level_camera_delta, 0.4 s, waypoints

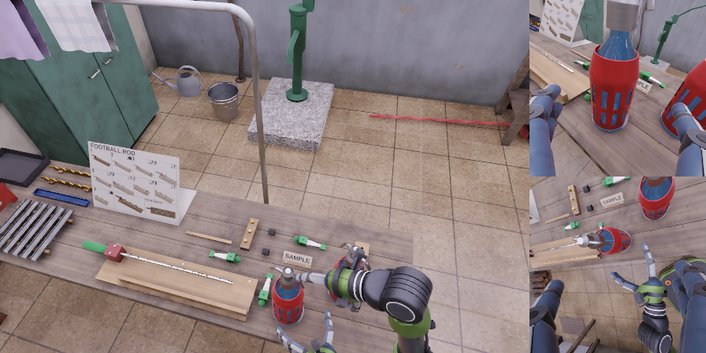R 106 803 320, -23 93 27, 89 31 -33, 126, tips 0 -75 145, 12 74 146, -12 74 147. L 58 1040 317, -30 33 89, 94 -3 33, 126, tips 0 75 145, 12 -75 146, -12 -75 146. Base. Camera 1217, -4 76 65, 100 5 0

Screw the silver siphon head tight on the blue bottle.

R505499495501500501500t500500500i500500500m500500500 L509481477480501492500t500500500i500500500m500500500 B500500500
